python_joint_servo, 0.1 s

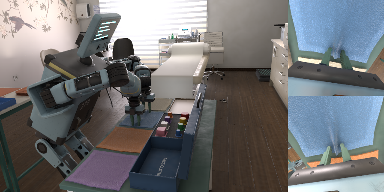R joints 137 -11 -119 101 -76 56 14, 353 95 16, 0 0 -100, 100 -3 0, 29. L joints 122 72 -109 134 -101 77 -29, 361 307 16, 0 0 -100, -100 3 0, 29. Torso joints 372. Base. Camera 842 -1198 654, -30 90 -32, 95 29 -7
right.servo_j([2.397, -0.185, -2.072, 1.759, -1.327, 0.983, 0.249])
right.gripper.move(0.029)
left.servo_j([2.123, 1.260, -1.907, 2.334, -1.770, 1.344, -0.507])
left.gripper.move(0.029)
torso.move(0.372)
base.move(0.000, 0.000, 0.000)

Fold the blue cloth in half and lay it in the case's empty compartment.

right.servo_j([2.394, -0.187, -2.077, 1.760, -1.331, 0.978, 0.253])
right.gripper.move(0.025)
left.servo_j([2.119, 1.256, -1.910, 2.328, -1.768, 1.343, -0.510])
left.gripper.move(0.026)
